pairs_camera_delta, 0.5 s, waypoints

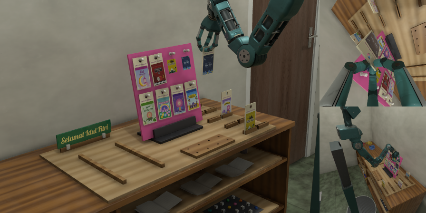R 198 -257 1783, -24 83 50, -33 41 -85, 2, tips 0 -8 153, 9 5 148, -8 5 153. Base. Camera 676, -4 -95 -30

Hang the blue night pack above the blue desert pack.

position x=-76 y=+2 z=-16 rotation rx=-4.3 ry=+1.1 rz=-4.2 grip=-2 thumb thumb_x=+0 thumb_y=+5 thumb_z=-2 index index_x=-15 index_y=-9 index_z=-11 middle middle_x=+5 middle_y=-3 middle_z=-2 | base forward=+0 left=+0 turn_left=+0.0
